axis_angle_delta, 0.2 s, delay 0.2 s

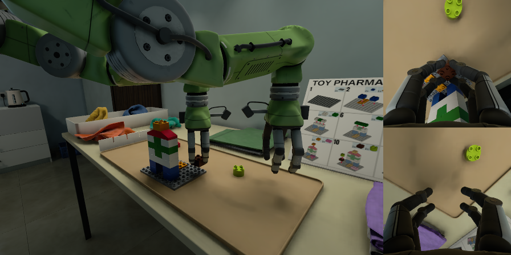R 550 -274 837, 0 0 -100, 75 66 0, 54, tips 18 -35 146, 18 35 146, -18 35 146, -18 -35 146. L 455 -89 819, 1 1 -100, -65 -76 -1, 4, tips 20 10 145, 18 -10 146, -18 -9 145, -18 12 145. Base. Camera 118 -455 1031, 63 74 -24, 75 -66 -3

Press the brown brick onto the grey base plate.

right position: 0.0 0.1 0.0; gripper: 5.4; thumb: 0.0 0.0 0.0; index: 0.0 0.0 0.0; middle: 0.0 0.0 0.0; ring: 0.0 0.0 0.0
left position: -0.8 0.5 -1.7; rotation: -0.92 0.28 -0.26 0.3; gripper: 0.0; thumb: -0.1 -3.0 -1.9; index: 0.0 4.3 -3.3; middle: 0.0 4.2 -3.3; ring: 0.0 -4.3 -3.2
base: 0.0 0.0 0.0
